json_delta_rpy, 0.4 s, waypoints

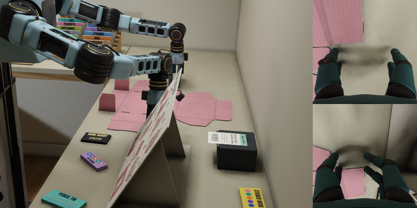R 488 -153 28, -3 -15 -99, -19 -97 16, 54, tips 19 -66 130, 19 4 129, -19 4 129, -19 -66 131. L 590 368 28, 3 15 -99, 19 97 16, 112, tips 19 66 131, 19 -67 131, -19 -66 131, -19 66 131. Base. Camera 451 -1452 655, 3 92 -39, 100 -2 3

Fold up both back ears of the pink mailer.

{"right": {"position": {"x": 4.3, "y": 9.3, "z": -6.3}, "rotation": {"roll": 0.0, "pitch": 0.0, "yaw": 0.7}, "thumb": {"thumb_x": 0.0, "thumb_y": -0.2, "thumb_z": -0.1}, "index": {"index_x": 0.0, "index_y": -0.1, "index_z": 0.4}, "middle": {"middle_x": 0.0, "middle_y": -0.1, "middle_z": 0.4}, "ring": {"ring_x": 0.0, "ring_y": -0.1, "ring_z": 0.0}}, "left": {"position": {"x": -4.8, "y": -13.3, "z": -6.1}, "rotation": {"roll": 0.0, "pitch": 0.1, "yaw": 0.2}, "middle": {"middle_x": 0.0, "middle_y": -0.1, "middle_z": -0.1}}}
